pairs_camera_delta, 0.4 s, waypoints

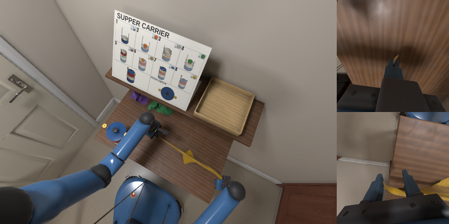R 284 388 895, 2 27 96, -99 -14 6, 46. L -75 140 993, 13 47 88, 59 -75 31, 2. Base. Camera 1037, 2 -40 -92

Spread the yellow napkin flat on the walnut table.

R: position x=+9 y=+0 z=-2 rotation rx=-0.4 ry=+4.9 rz=+10.5 grip=+5 | L: position x=-9 y=-5 z=+2 rotation rx=+0.9 ry=-1.4 rz=+0.2 grip=-2 | base forward=+0 left=+0 turn_left=+0.0
